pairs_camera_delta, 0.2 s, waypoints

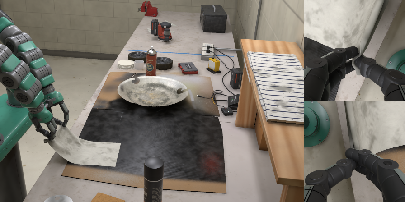R -417 141 1473, 15 76 63, 96 3 -27, 0, tips 0 -1 144, 12 -4 145, -12 6 147. L -391 97 1591, 36 90 23, -93 37 -2, 0, tips 0 6 146, 12 -3 147, -12 -3 148. Camera 930, 3 -89 -45

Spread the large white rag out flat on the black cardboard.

R: position x=-43 y=+31 z=+22 rotation rx=+0.2 ry=-0.7 rz=+0.6 thumb thumb_x=+0 thumb_y=+28 thumb_z=-20 index index_x=+0 index_y=-19 index_z=-12 middle middle_x=+0 middle_y=-25 middle_z=-14 | L: position x=-40 y=+27 z=+20 rotation rx=+0.2 ry=-0.1 rz=+0.4 thumb thumb_x=+0 thumb_y=-17 thumb_z=-9 index index_x=+0 index_y=+13 index_z=-6 middle middle_x=+0 middle_y=+14 middle_z=-6
